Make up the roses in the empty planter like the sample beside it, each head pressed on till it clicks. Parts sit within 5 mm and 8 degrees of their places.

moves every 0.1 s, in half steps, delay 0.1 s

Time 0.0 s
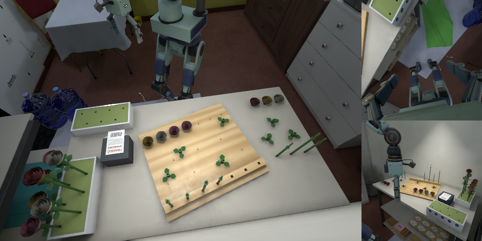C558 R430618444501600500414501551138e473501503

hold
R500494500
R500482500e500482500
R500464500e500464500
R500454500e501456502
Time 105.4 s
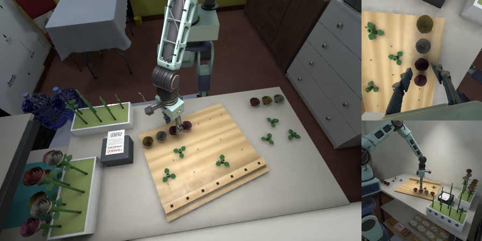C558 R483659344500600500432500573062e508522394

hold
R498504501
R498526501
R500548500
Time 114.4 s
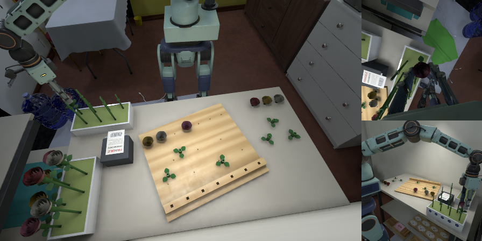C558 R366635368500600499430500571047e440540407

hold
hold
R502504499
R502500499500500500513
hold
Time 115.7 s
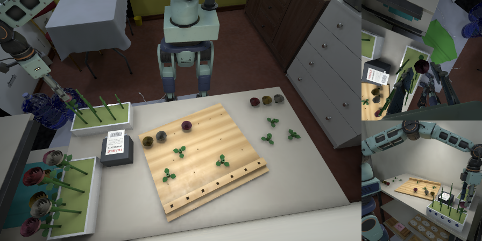C558 R366623367499600499430500571045e442534409

R543444433500496500500
R556468416498494501500
R562488416499494503500
R567498416497494503500e543504465
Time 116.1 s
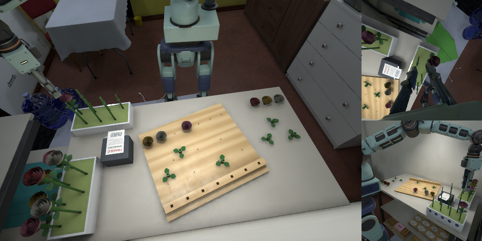C558 R375612354499600498428501569030e447533406

R569506418497492503500
R571512421496492501500
R572516425496492501500
R577520428497492503500
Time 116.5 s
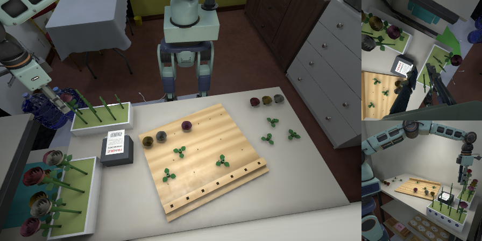C558 R390613337497600496424500565030e456534399

R579522433497492503500
R582524437496492501500
R581528441496492501500
R587532444496492501500
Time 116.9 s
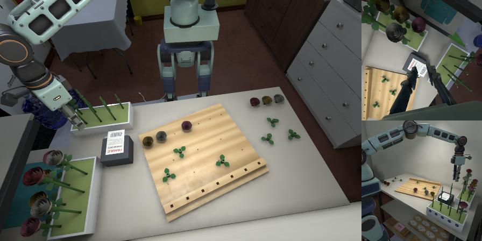C558 R407618322495600494420500561030e465535393

R585532446494492502500
R588534449494492502500
R588536454497494503500
R589540457497494503500
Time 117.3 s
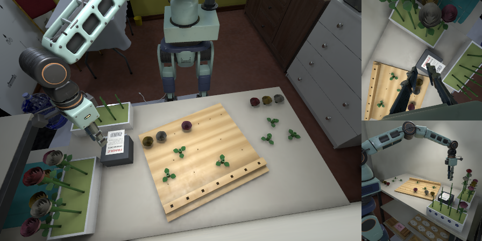C558 R426625310494599491417501556030e476536389

R590542461496492501500
R590544468496492501500
R590546472496492501500e554514486
R592548473496492501500
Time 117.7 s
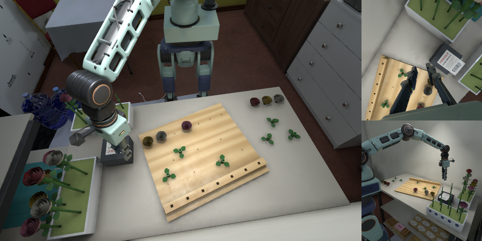C558 R446634302493599488414500551030e486538385

R589550476496492501500
R586554480496494501500
R583560485498496501500
R576566487498496501500
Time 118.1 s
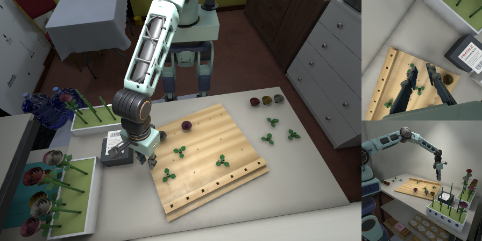C558 R468647296492599485411500546030e500544382

R558564489
R534558495
R512546498
R503526501
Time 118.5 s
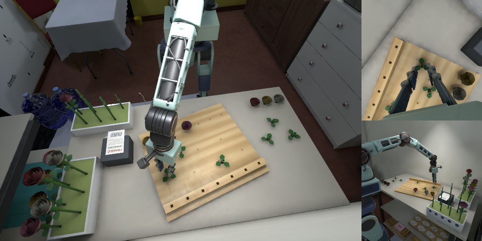C558 R478660295492599485411500545030e504552380

hold
hold
hold
hold
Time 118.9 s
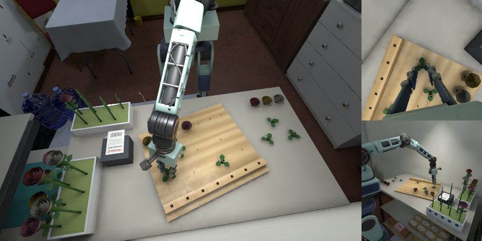C558 R479662295492598485411500545030e504552380

hold
hold
R498500501
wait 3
R500514500
